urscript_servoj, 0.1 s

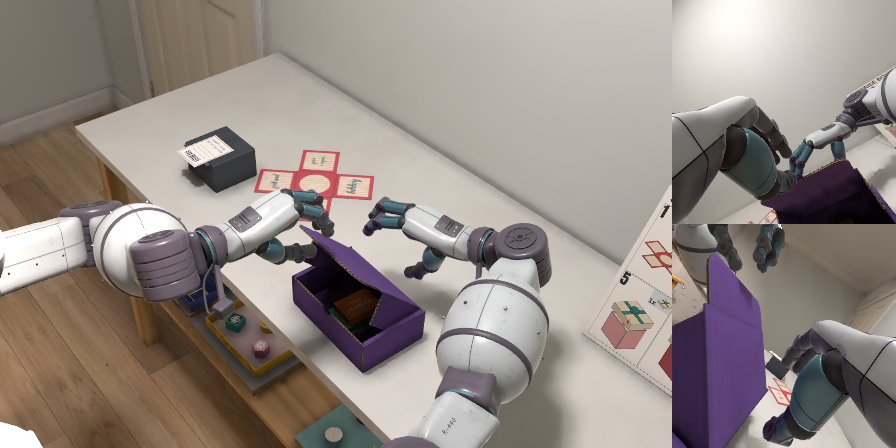R joints 109 25 -64 56 142 -79 -86, 869 7 126, -9 64 -76, -25 73 64, 85, tips 21 5 153, 30 110 155, 6 110 154. L joints 95 28 -58 137 -7 -102 61, 693 3 249, 72 0 -69, -69 -1 -72, 20, tips 21 -37 153, 30 -78 155, 6 -78 154. Torso joints 297. Base. Camera 156 -718 1034, 48 60 -64, 78 -63 0
servoj([1.8966, 0.4281, -1.1181, 0.9749, 2.4801, -1.3732, -1.5042]) # right
rq_move(73) # right
set_thumb([0.021, 0.005, 0.153]) # right
set_index([0.030, 0.110, 0.155]) # right
set_middle([0.006, 0.110, 0.154]) # right
servoj([1.6609, 0.4801, -1.0110, 2.3936, -0.1221, -1.7885, 1.0597]) # left
rq_move(212) # left
set_thumb([0.021, -0.037, 0.153]) # left
set_index([0.030, -0.078, 0.155]) # left
set_middle([0.006, -0.078, 0.154]) # left
set_torso([0.297])
set_base([0.000, 0.000, 0.0000])

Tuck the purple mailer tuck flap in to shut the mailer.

servoj([1.8775, 0.4401, -1.1163, 1.0113, 2.4716, -1.3356, -1.4972]) # right
set_thumb([0.021, 0.004, 0.153]) # right
set_middle([0.006, 0.111, 0.154]) # right
servoj([1.6590, 0.4784, -1.0059, 2.3891, -0.1105, -1.7900, 1.0589]) # left
rq_move(221) # left
set_thumb([0.021, -0.041, 0.153]) # left
set_index([0.030, -0.075, 0.155]) # left
set_middle([0.006, -0.075, 0.154]) # left
set_base([0.000, 0.000, 0.0001])
